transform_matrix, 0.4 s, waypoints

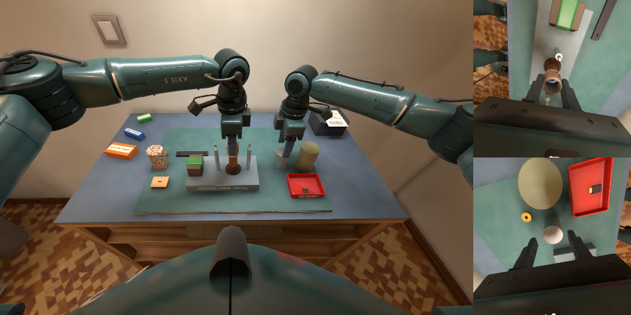R 528 -163 104, 0 1 -100, -100 1 0, 60. L 483 1 150, 0 0 -100, 100 -1 0, 34. Base. Head -1 46. Camera 110 -2 495, 69 -2 -72, -2 -100 0
right matrix: -0.010 -1.000 0.002 0.528 -1.000 0.010 0.006 -0.163 -0.006 -0.002 -1.000 0.104; gripper: 0.060
left matrix: 0.010 1.000 -0.002 0.483 1.000 -0.010 0.000 0.001 0.000 -0.002 -1.000 0.150; gripper: 0.034
base: 0.000 0.000 0.000
head: -0.023 0.808

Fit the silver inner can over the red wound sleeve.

right matrix: -0.010 -1.000 0.003 0.526 -1.000 0.010 0.005 -0.163 -0.005 -0.003 -1.000 0.088
left matrix: 0.010 1.000 -0.001 0.483 1.000 -0.010 0.001 0.002 0.001 -0.001 -1.000 0.147; gripper: 0.029
